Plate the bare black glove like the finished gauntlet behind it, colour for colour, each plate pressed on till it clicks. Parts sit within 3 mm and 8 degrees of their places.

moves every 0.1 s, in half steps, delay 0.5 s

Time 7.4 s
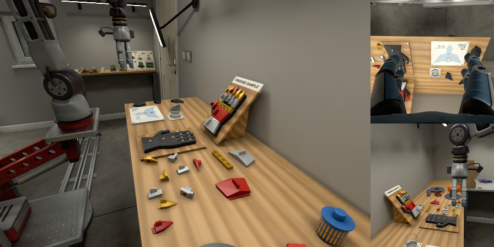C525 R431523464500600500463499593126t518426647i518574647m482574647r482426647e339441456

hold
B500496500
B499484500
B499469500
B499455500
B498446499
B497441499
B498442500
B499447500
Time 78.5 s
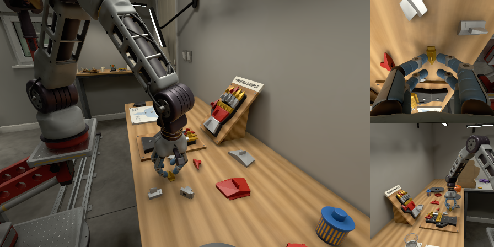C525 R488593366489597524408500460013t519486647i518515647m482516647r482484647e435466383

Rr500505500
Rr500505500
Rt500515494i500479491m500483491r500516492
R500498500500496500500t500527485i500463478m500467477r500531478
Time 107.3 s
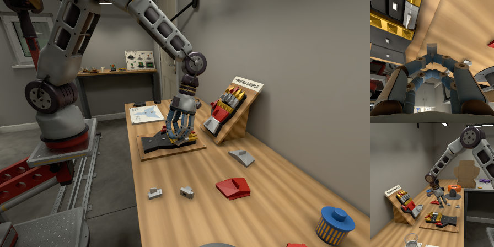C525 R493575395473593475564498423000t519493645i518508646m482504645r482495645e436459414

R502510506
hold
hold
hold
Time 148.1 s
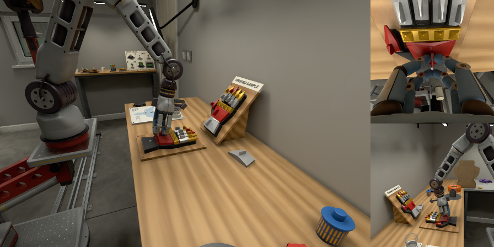C525 R474584411478596485534493406004t518491645i518511646m482507645r482494646e426453418

R510458497t500492502i500505501m500507501r500492501
R535462487500498502500t500494502m500507501r500492501
R567480479i500502501m500505501
R596492469500496504500
R616498463500494504500
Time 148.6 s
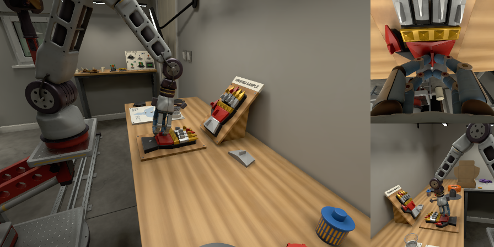C525 R475582411478596485534493406007t518490644i518512645m482509645r482492645e424452418

R627502459500494506500r500499500
R631500458502494506500
R631500458502492506500
R629500458500492504500
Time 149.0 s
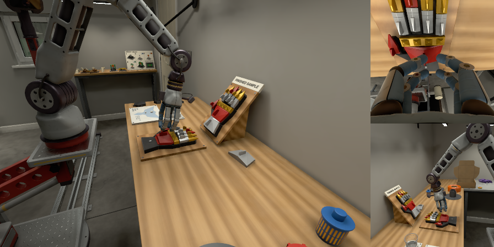C525 R487576407477596485536494407017t518483646i518516646m482516646r482484646e430455416

R623502461500494502500
R616500463500494502500
R602504468500494502500
R588512474498496502500
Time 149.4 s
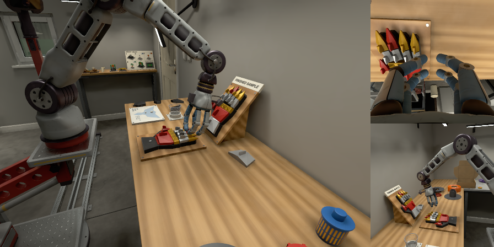C525 R515576398473595486541498409017t518483646i518516646m482516646r482484647e449471412

R570520477498498502500
R545534487
R522536494500498500500
R508524499
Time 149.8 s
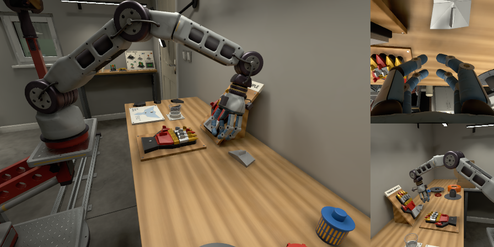C525 R539576391471594485545500411017t518483646i518516646m482516646r482484647e466493408

R504510500
R502502500
hold
hold
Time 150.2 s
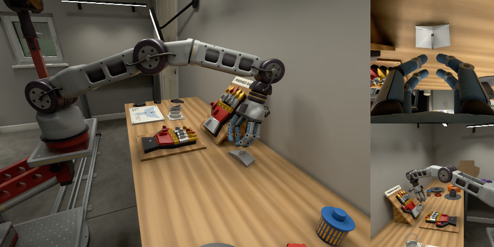C525 R549582387469594484546500411017t518483646i518516646m482516646r482484647e475513406

R504504502
R508512503500498500500
R508520503
R504520502
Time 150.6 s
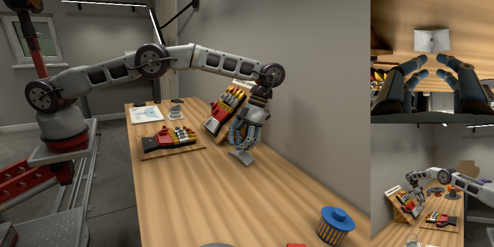C525 R550584387470594484547500412017t518483646i518516646m482516646r482484647e475514406

R500522500
R498522500t500501500i500499500m500499500r500502500
R500516500t500504500i500495500m500496500r500505500
R500510500
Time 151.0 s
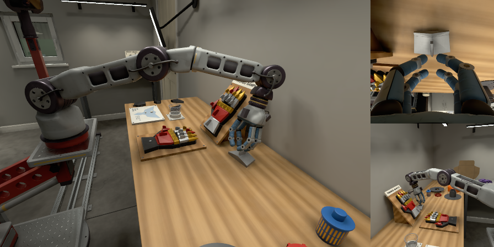C525 R551586388470594484547500412017t518483646i518516646m482516646r482484647e476518406

Rt500504500i500495500m500495500r500505500
Rt500504500i500495500m500495500r500505500
Rt500504500i500495500m500495500r500505500
Rt500504500i500495500m500495500r500505500
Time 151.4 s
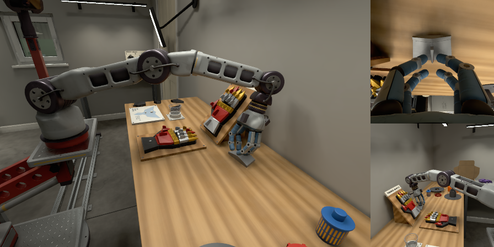C525 R551590388470594484547500412014t518485646i518515647m482515646r482485647e477519406

Rt500499500i500500499m500495500r500505500
Rt500508497i500487494m500489495r500511495
R500498500t501525485i500464476m500467477r500533476
R500476500t501538472i500451456m500453455r500547454
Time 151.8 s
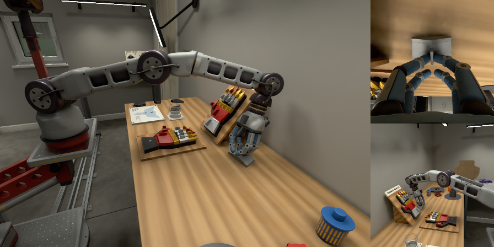C525 R551591388470594484547500412004t518490646i518510647m482509647r482491647e477519406

R496450500t500540467i500449448m500451449r500549448
R480426503500502500500i500449448
R460418507500504500500t500538469r500548450
R435426513500504500500
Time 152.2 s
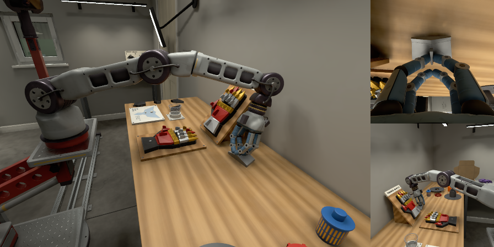C525 R551591388470594484547500412000t518491646i518507646m482505646r482495646e477519406

R415446518500504500500
R397466522500504500500
R383482523500506500500
R375494525500506502500
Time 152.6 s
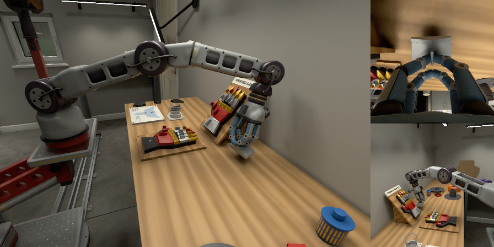C525 R547577388470594484546500411000t518493645i518507646m482505645r482496645e472506407

R375498525500506502500
R375502525500506502500
R375500525500506502500
R375500525500506502500
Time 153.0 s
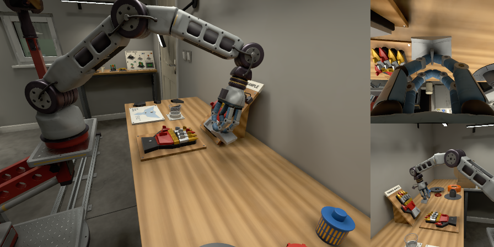C525 R526569393470594485543499410000t519493645i518507646m482505645r482496645e456478409

R377498525500506500500
R377498525500506500500
R379500523500506502500
R395506520
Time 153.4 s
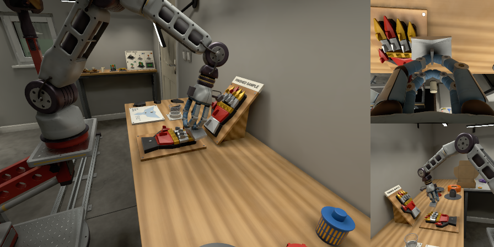C525 R499569398469594486539499408000t519493645i518507646m482505645r482496645e438461412

R415516516500504502500
R445528512
R472536506
R490530501
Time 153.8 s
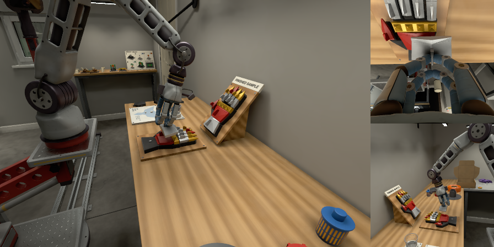C525 R473569403468594487535499406000t519493645i518507646m482505645r482496645e420450414

R496514500
R500504500
hold
hold
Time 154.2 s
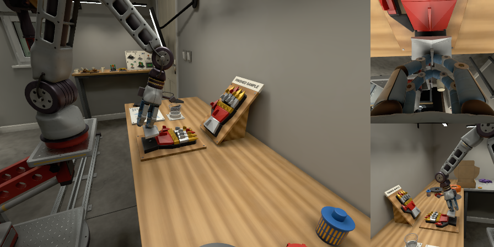C525 R460574406467594487534499406000t519493645i518507646m482505645r482496645e415448415

hold
hold
R502510500498498498500
R504522500498496496500
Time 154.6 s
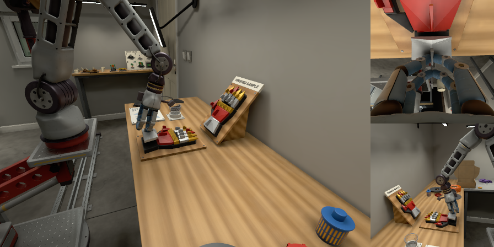C525 R460577406467594487534499406000t519493645i518507646m482505645r482496645e416448415

R502524500498498498500
R500518500
R502512502
R502506502
R502506502
R500508500
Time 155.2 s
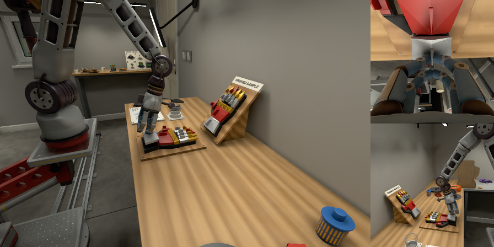C525 R460580406469594485535497406000t519493645i518507646m482505645r482496645e419449415

R500508500
R500508500
hold
hold
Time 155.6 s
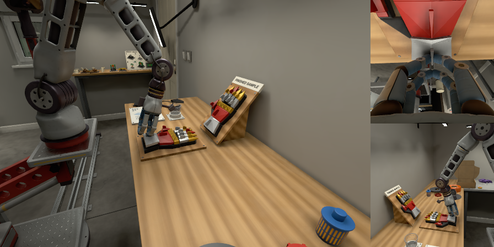C525 R460582406469594485535497406000t519493645i518507646m482505645r482496645e420450415

R502502500
hold
Rt499538470i501448448
hold
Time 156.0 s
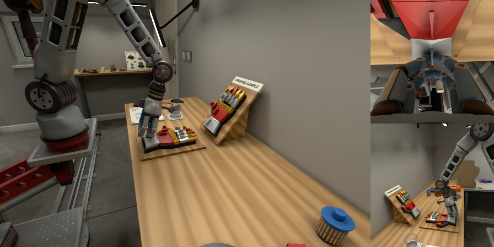C525 R460583406468594485535497406000t519493645i518507646m482505645r482496645e421451415

R500504500i501448448
R498510500i501448448
R498520498i501448448
R496526498t501538470i501449449
R496532498
R496532498
R496534498
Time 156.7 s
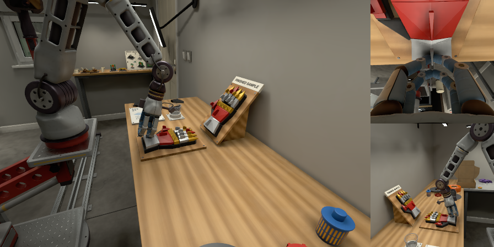C525 R460584406469594485535497406000t518493645i518507645m482505645r482496645e421451415

hold
Ri500448452
hold
hold
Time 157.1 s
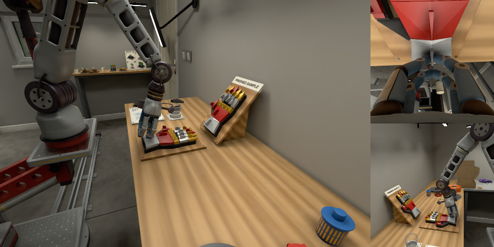C525 R460584406470594486535497406000t518493644i518508644m482505645r482496645e421450415

R500522498
R500512500
R502506500
R502500500
R502498500
R502496500
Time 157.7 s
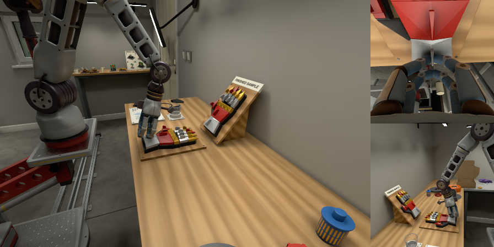C525 R460584406471595486535497406000t518494644i518508644m482505645r482496645e421450415

R502494500i500448450
hold
hold
Rt500522488i500467480m500470480r500531480
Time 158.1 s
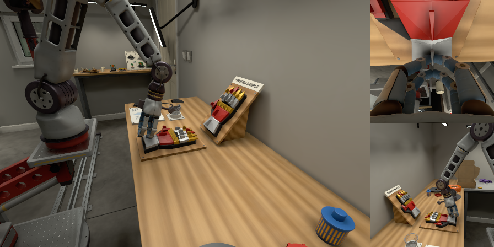C525 R460584406469594486535497406000t518494644i518508645m482505645r482496645e421451415

Rt500501500i500499500m500499500r500501500
Rt500500499i500501500m500499500r500500501
Rt500500499m500500499r500500499
Rt500500499r500500499
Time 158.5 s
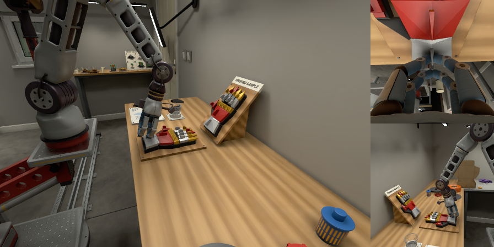C525 R460584406468594485535497406000t519493644i518508645m482505645r482496645e422451415

Ri500500499m500500499
Rt500500499r500500499
Rt500500499
R500486500t500498499i500502499m500502499r500498499
R500462500t500492501i500507501m500509501r500490501
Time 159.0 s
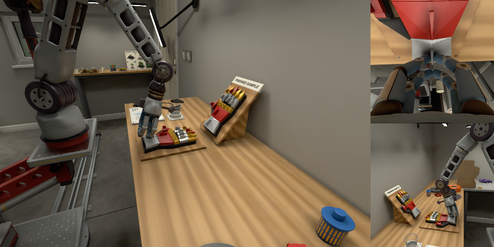C525 R460583406469594485535497406005t519490645i518511646m482508645r482493646e421451415

R498432500502500494500t500488502i500511501m500513501r500486501
R494408498505500486500t500486502i500513501m500515501r500484501
R483400493511500479500t500486501i500513501m500514501r500486501
R473406486514500473500i500510501m500511501r500489501
R459428481514500473500t500496500i500506500
R442460476512498475500i500503500
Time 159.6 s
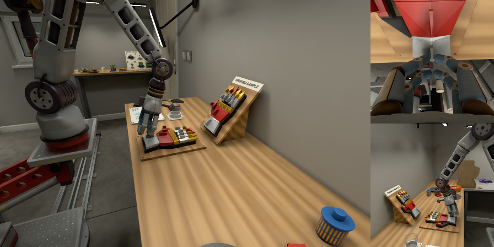C525 R460578406469594485535497406014t519485645i518515646m482512645r482488645e414447415

R438486476509500481500
R442496478507500485500
R459502483503500492500
R479500491502500496500
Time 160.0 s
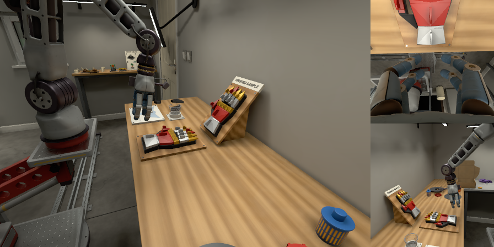C525 R457558404486599493535499406043t519469646i518529647m482528647r482472647e386440415

hold
hold
hold
hold
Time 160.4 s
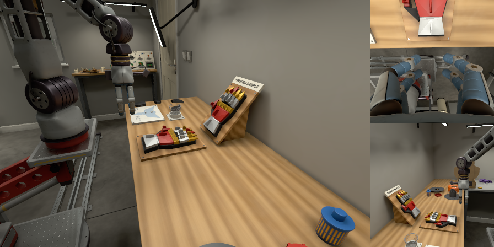C525 R445555400500600500535500406045t519469646i518530647m482530647r482470647e367440417

hold
hold
hold
hold
